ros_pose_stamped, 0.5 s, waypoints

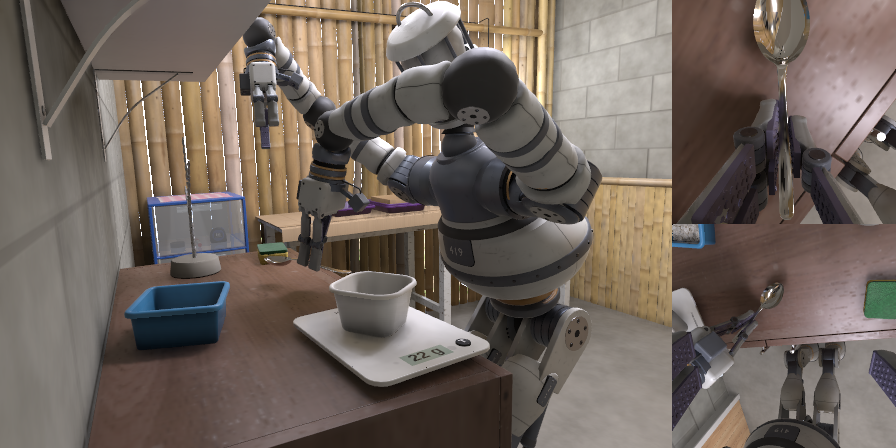R 436 -165 283, 8 30 -95, -21 -93 -31, 120. L 409 -2 60, 15 -21 -97, -82 -57 -1, 7. Camera 681 743 245, -39 -91 -16, -91 40 -4
right_pose: {position: {x: 0.4362, y: -0.1647, z: 0.2833}, orientation: {x: -0.982, y: 0.108, z: -0.021, w: 0.155}}
right_gripper: {position: 0.1200}
left_pose: {position: {x: 0.4090, y: -0.0019, z: 0.0602}, orientation: {x: 0.878, y: -0.462, z: 0.115, w: 0.057}}
left_gripper: {position: 0.0072}

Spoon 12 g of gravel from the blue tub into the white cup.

right_pose: {position: {x: 0.4364, y: -0.1646, z: 0.2832}, orientation: {x: -0.982, y: 0.108, z: -0.021, w: 0.155}}
left_pose: {position: {x: 0.5403, y: 0.1239, z: 0.1256}, orientation: {x: 0.800, y: -0.566, z: 0.062, w: -0.189}}
left_gripper: {position: 0.0000}
